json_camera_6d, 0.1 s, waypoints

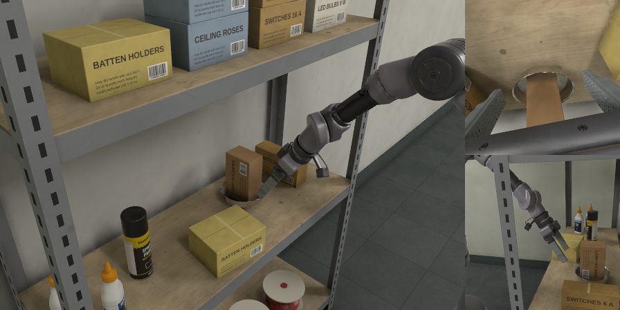R 117 81 1200, -40 57 72, -60 43 -67, 110. Camera 785, 1 -87 -50
{"arm": {"position": [0.117, 0.081, 1.200], "rotation": [0.693, 0.701, -0.169, -0.601, 0.433, -0.672], "gripper": 0.110}}

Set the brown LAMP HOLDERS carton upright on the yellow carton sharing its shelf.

{"arm": {"position": [0.095, 0.070, 1.222], "rotation": [0.592, 0.787, -0.176, -0.676, 0.366, -0.639], "gripper": 0.110}}
